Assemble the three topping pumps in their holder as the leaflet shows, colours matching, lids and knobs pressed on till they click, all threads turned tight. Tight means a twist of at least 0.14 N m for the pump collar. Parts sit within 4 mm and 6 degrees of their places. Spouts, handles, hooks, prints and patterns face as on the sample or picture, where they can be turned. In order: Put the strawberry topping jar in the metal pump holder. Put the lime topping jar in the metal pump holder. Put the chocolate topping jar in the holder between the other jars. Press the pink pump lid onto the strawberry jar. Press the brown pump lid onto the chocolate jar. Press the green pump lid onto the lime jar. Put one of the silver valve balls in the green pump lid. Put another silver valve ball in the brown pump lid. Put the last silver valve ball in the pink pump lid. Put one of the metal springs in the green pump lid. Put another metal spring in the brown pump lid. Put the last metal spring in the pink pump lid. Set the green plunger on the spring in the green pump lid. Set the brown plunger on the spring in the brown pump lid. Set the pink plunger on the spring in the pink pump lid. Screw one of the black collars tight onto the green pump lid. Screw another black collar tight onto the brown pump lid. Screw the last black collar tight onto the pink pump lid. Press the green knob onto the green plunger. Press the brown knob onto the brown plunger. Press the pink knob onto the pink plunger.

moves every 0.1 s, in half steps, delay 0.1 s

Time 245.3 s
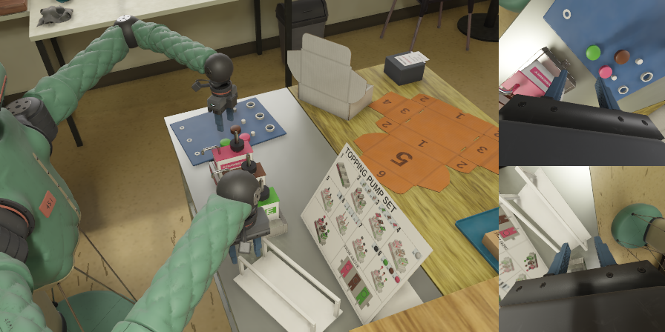C543 R484725414500600500405500467046e424671303 L464744563500600500547500589053e373695649

L486584540500488500500e472530511
L490568524
L493550511500496500500
L497524503
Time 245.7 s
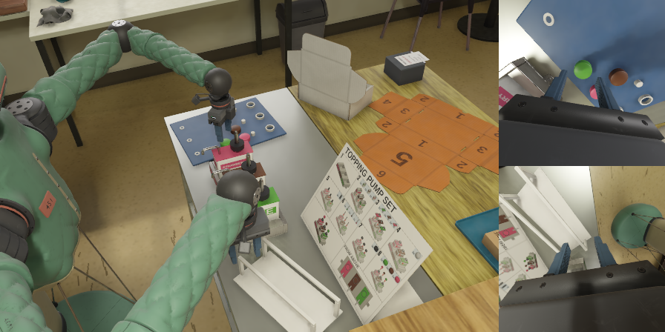C543 R484725414500600500405500467046e424671303 L461760570500600500540500591053e365701652

hold
hold
hold
hold
hold
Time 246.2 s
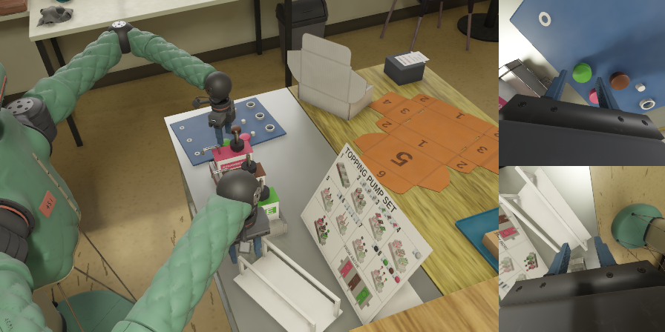C543 R484725414500600500406500467046e424671303 L461762571500600500540500592053e365702653

L501496498
hold
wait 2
L498514499
L498530499
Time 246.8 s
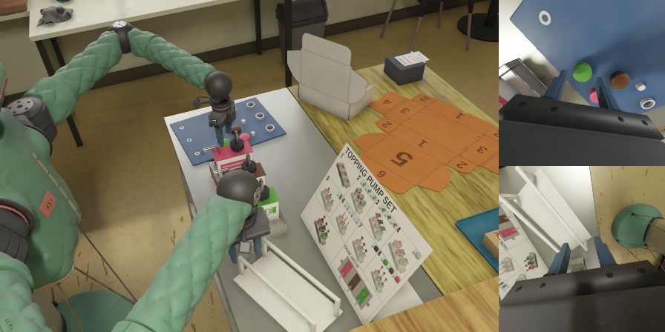C543 R484725414500600500406500467046e424671303 L461762571500600500540500592053e365702652

L498536499
L498528499
L498514499
hold
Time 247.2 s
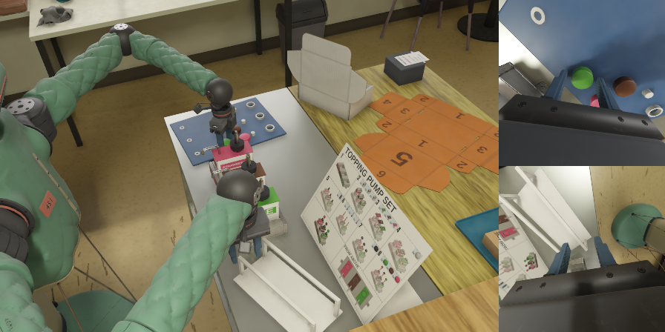C543 R484725414500600500405500467046e424671303 L461769571500600500540500592053e365705652

hold
L498496499502500499475
hold
L498498499500500500500
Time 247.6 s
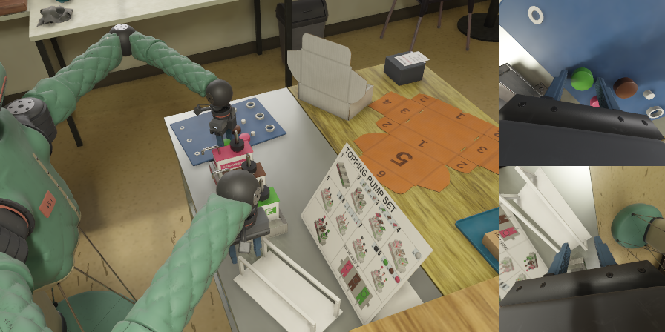C543 R484725414500600500405500467046e424671303 L461770571500600501540499592045e365705652

hold
hold
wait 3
L499470498
Re509500506 L499440496e511478497
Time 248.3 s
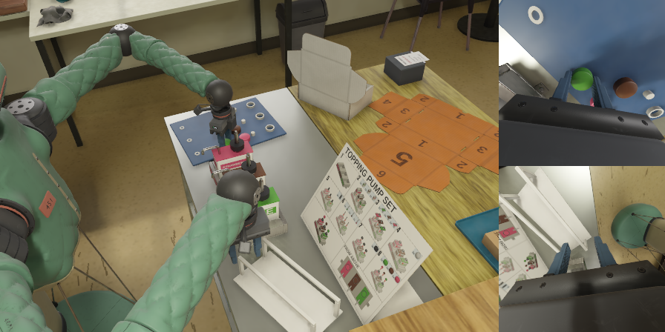C543 R484725414500600500405500467046e424671303 L461770571500600500540500592037e365705652

L503410488e519466492
L506396479
L510394463
L515396452
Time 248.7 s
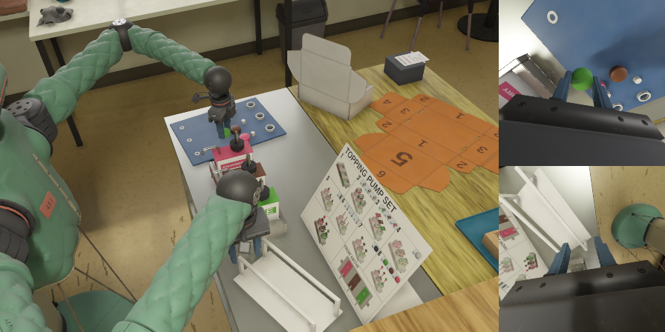C543 R484725414500600500405500467046e424671303 L462753568500600500540500592037e367699652

L519408441e565464471
L522414431e576460462
L524422422e581464457
L527430414e585466450
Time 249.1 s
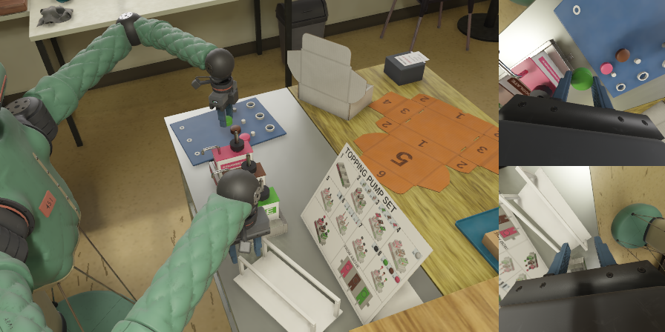C543 R484725414500600500405500467046e424670303 L467733556500600500540500592037e379691646

L530436409e589464443
L530444409e585470442
L531450405e587472434
L532456401e589472426
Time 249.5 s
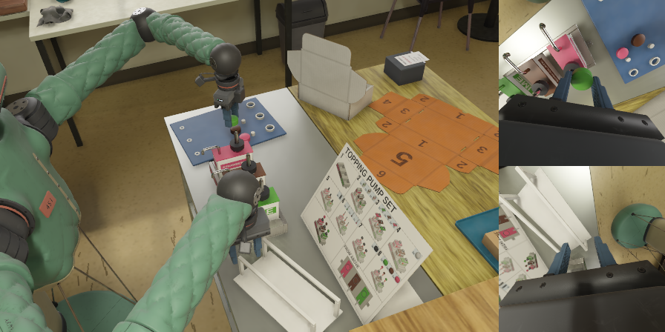C543 R484725414500600500406500467046e424671303 L473720537500600500540500592037e396683635

L533464397e586476425
L534472399e580478424
L533478397e579482417
L533484397e576488414
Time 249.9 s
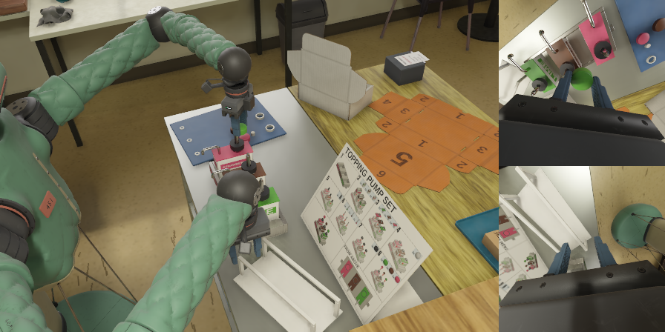C543 R484725414500600500406500467046e424671303 L481713515500600500540500592037e413676620

L532494399e572494413
L534506399e571500409
L533522403e566510412
L529538411e557520422
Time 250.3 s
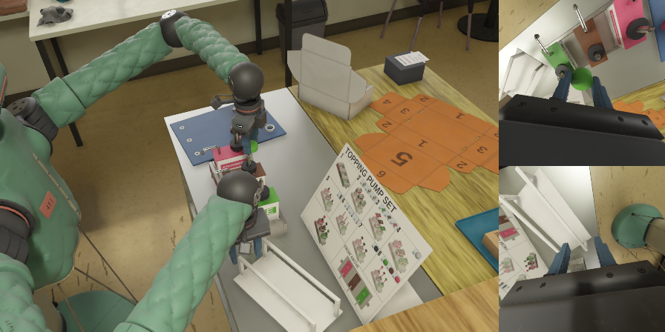C543 R484725414500600500406500467046e424670303 L489712493500600501540499592037e428673602

L518546440
L507542473
L500524494
hold
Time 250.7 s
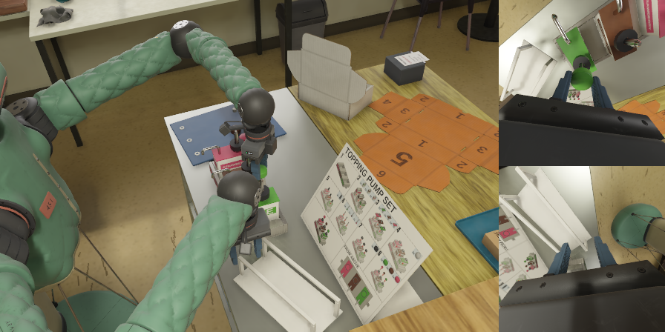C543 R484725414500600500406500467046e424670303 L493721479500600501540500592037e436676591

hold
hold
L498498499
hold
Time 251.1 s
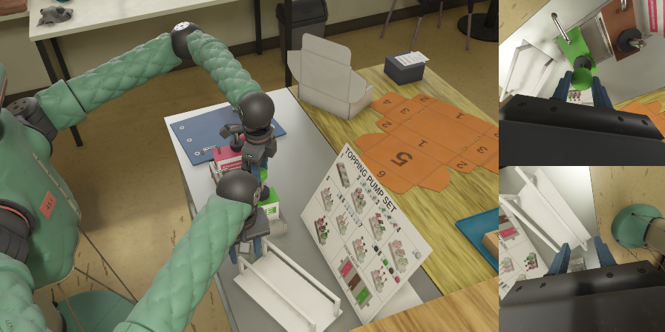C543 R484725414500600500405500467046e424670303 L493722479500600500540500592037e436677591

L497498503
L497498505
hold
hold
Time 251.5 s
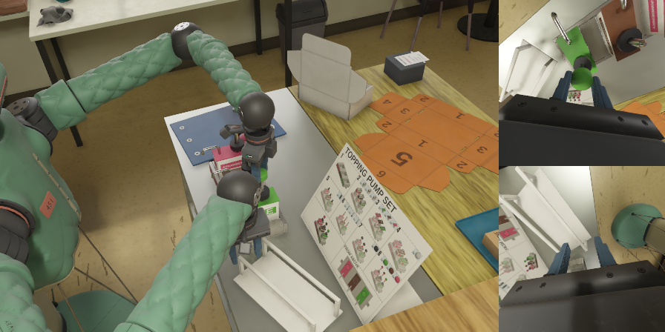C543 R484725414500600500405500467046e424670303 L493722479500600500540500592037e436677591

hold
L498504501
L499512502
L499514504
L497512503
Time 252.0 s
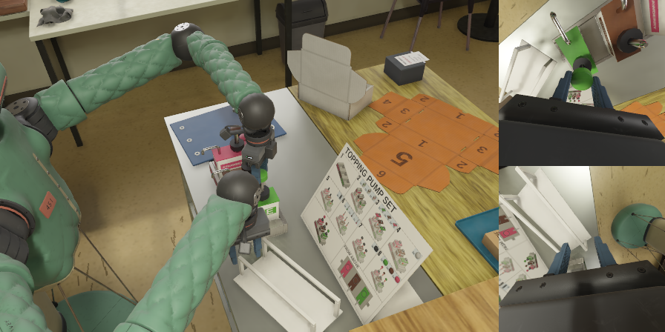C543 R484725414500600500405500467046e424670303 L494724479500600500540500592037e436678591

hold
hold
hold
hold
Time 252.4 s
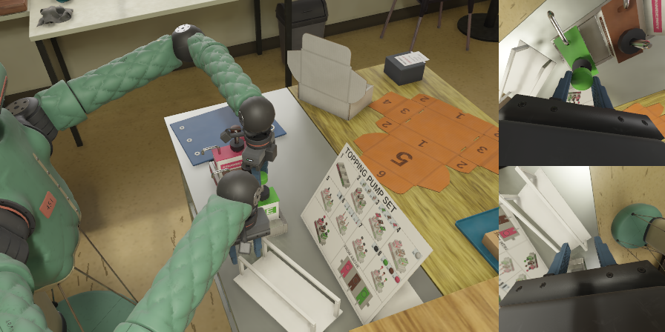C543 R484725414500600500406500467046e424670303 L494726479500600500540500592037e436679592

hold
L498496501
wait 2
L498510501
L498524501
L498530501e505516497
L498538501
